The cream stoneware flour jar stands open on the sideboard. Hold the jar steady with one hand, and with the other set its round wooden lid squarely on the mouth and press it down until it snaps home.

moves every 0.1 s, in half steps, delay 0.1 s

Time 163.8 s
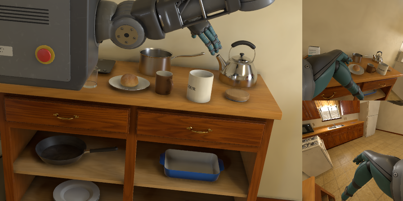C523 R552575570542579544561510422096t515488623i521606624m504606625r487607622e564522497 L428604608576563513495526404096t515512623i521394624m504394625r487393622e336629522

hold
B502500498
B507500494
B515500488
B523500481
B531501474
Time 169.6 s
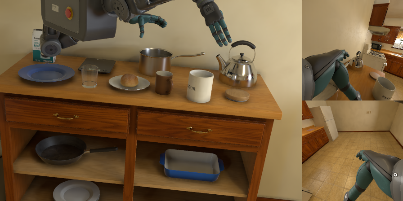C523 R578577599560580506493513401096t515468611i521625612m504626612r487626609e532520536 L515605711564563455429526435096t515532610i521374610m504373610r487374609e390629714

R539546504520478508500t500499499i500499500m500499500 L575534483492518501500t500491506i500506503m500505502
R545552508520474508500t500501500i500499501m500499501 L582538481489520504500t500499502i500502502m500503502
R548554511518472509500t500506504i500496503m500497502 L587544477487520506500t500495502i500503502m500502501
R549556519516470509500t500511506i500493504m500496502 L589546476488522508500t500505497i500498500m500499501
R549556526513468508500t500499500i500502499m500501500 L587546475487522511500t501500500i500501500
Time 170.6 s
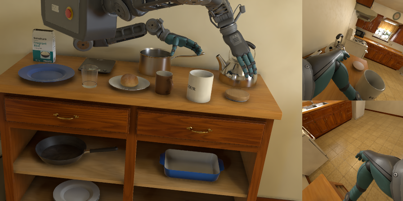C523 R601605612531582548539535415096t515469612i521624612m504625613r487625609e536533535 L557629696530557423406502465096t515531612i521376612m504375613r487374609e433617727

R541552554492466503500 L573558465494526506500
R538550557490466501500 L564556464494524502500
R535548560488466502500 L550550468495520497500e577464459
R531544561485468501500 L532540476496514495500e557466474
R529542562485468501500 L521528487498508494500e535474486
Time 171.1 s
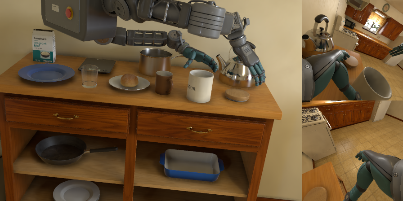C523 R610619626513587548563530428096t515469612i521624612m504625613r487625609e547563543 L572642687511552416401498486096t515531612i521376612m504375613r487374609e455608718

R526540565483470499500 L511516494e520484495
R524538564480470498500 Le508494504
R522534566480470498500 L500502500500500500500
R521532567478472499500
R519528568477474499500
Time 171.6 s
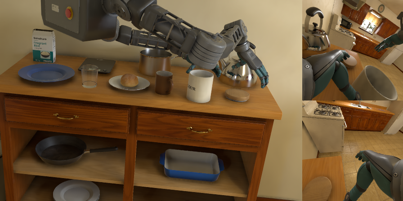C523 R616629642501594534581519444096t515469612i521624612m504625613r487625609e553584562 L574645686510551415401500488096t515531612i521376612m504375613r487374609e457605718

R516524571476474498500
R512522572476474498500 L501502502
R508520573474476498500
R505518577472478497500e517502594 L500500500
R499514578472480497500e519484593
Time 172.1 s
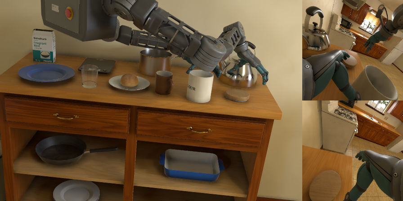C523 R620636660496599511592508461096t515469612i521624612m504625613r487625609e558589585 L574645686510551415401500488096t515531612i521376612m504375613r487374609e457605717

R494512576473484496500e518472589
R492508564477488495500e513472582
R491506547482494496500e507474565
R491504530489500498500e505478545
R495504516e505484526
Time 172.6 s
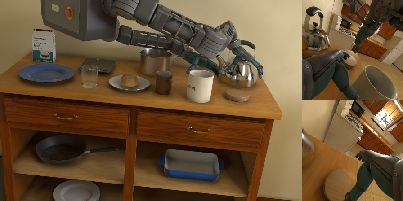C523 R618638676499599489596498471096t515469612i521624612m504625613r487625609e561582604 L574645686510551415401500488096t515531612i521376612m504375613r487374609e457605717

R498502507497500499500e504488511
Re503490503
hold
hold
hold
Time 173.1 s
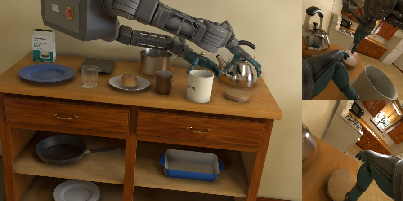C523 R618638678500599488595497470096t515469612i521624612m504625613r487625609e561580606 L574645686510551415401500488096t515531612i521376612m504375613r487374609e457605717

hold
R497518497 Lt500497502i500504503m500504503r500504503e499496509
R492540496 L499500498t500498501i500502501m500502500
R489564493 L497502499t500495504i500504502m500502501
R490576495 L496504495t500499501i500501500e499496509
R494584496e489522512 L496504495t500498501i500502501m500502501e498494511
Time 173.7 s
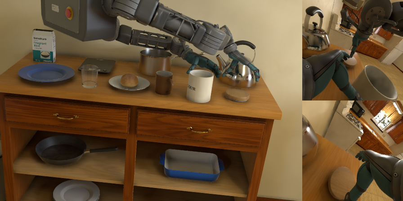C523 R616648676500599488595497470096t515469612i521624612m504625613r487625609e560584606 L574645685510551415401500488096t515527614i521379614m504378614r487378612e457605719

R496578499e492512520 L497502497t500496501i500503502m500503501e497496510
R497564499e493510517 Lt499500500i500500501m500501501e498498507
R499546498 L499500498t500499500i500499499
R500524500 L499500498t500502499i500498500
Li500499500
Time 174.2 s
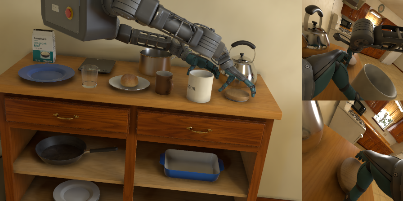C523 R615665676500599488595497470096t515469612i521624612m504625613r487625609e558587610 L573646685510552415401500488096t515525615i521380615m504379616r487378612e457604721

hold
Rt500504503i500495504m500495504r500495504 L500500500
R500500500t500505503
Ri500495504m500495504r500495504
Ri500494504m500495504r500495504
